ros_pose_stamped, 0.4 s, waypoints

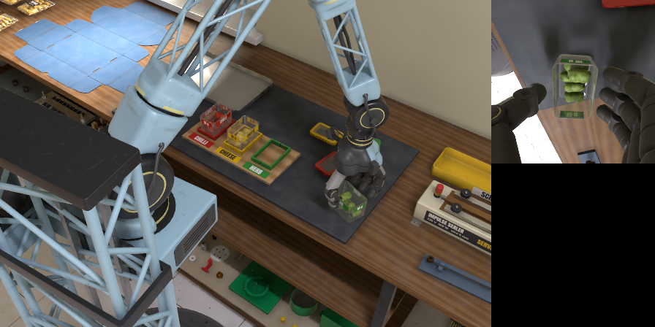R 502 -292 75, -1 0 -100, 91 -42 -1, 73, tips 0 -49 176, 30 47 178, 0 47 178, -30 47 178. Base. Camera -445 -563 1119, 61 37 -70, 52 -86 0
pose: {position: {x: 0.5024, y: -0.2922, z: 0.0752}, orientation: {x: -0.843, y: -0.539, z: 0.005, w: 0.003}}
gripper: {position: 0.0728}
thumb: {thumb_x: 0.0000, thumb_y: -0.0491, thumb_z: 0.1757}
index: {index_x: 0.0303, index_y: 0.0470, index_z: 0.1778}
middle: {middle_x: 0.0000, middle_y: 0.0470, middle_z: 0.1779}
ring: {ring_x: -0.0303, ring_y: 0.0474, ring_z: 0.1783}
base: {forward: 0.0000, left: 0.0000, turn_left: 0.000}

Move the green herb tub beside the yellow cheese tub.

pose: {position: {x: 0.5025, y: -0.2923, z: 0.0710}, orientation: {x: -0.842, y: -0.539, z: 0.004, w: 0.001}}
gripper: {position: 0.0691}
thumb: {thumb_x: 0.0000, thumb_y: -0.0451, thumb_z: 0.1757}
index: {index_x: 0.0303, index_y: 0.0440, index_z: 0.1778}
middle: {middle_x: 0.0000, middle_y: 0.0440, middle_z: 0.1779}
ring: {ring_x: -0.0303, ring_y: 0.0434, ring_z: 0.1783}
base: {forward: 0.0001, left: 0.0000, turn_left: 0.000}
